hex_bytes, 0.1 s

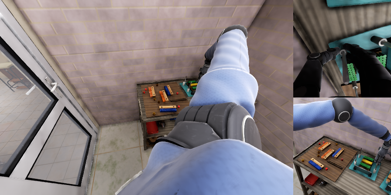R 625 676 966, -3 100 -1, -18 -2 -98, 8, tips 0 -16 177, 15 12 178, -15 16 179. Base. Head -46 44. Camera 734, 0 71 71, 100 0 0

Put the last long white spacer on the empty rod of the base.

800800800800800800FFF8007A681A80081A80D80084081A800800800800800
